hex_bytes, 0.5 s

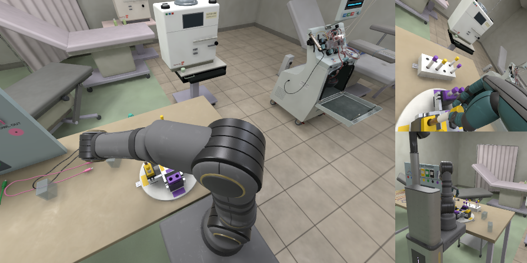R -209 484 319, 0 100 1, 34 -1 94, 8, tips 13 28 104, 18 47 105, 3 50 105. Base. Camera 672, 0 75 66, 100 0 0

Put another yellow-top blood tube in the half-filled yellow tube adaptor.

7FD7F3A91800800800FFF7F77F4806800800800800800800800800800
